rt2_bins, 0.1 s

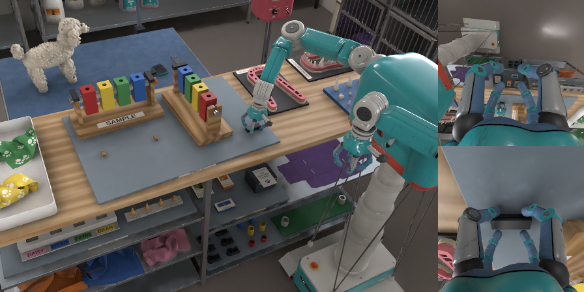R 377 -445 27, 1 -14 -99, 74 -66 10, 52, tips 0 -32 123, 32 0 123, 0 33 123, -33 0 123. L 419 128 354, -1 -1 -100, 65 76 -1, 36, tips 0 24 123, 25 0 123, 0 -25 123, -25 0 124. Base. Camera 1198 741 1256, -35 -63 -69, -90 44 6

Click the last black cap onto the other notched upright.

0 128 128 128 128 128 128 150 128 128 128 128 128 128 128 128 128 128 128 128 128 128 128 128 128 128 182 128 128 128 128 128 128 128 128 128 128 128 128 128 128 128
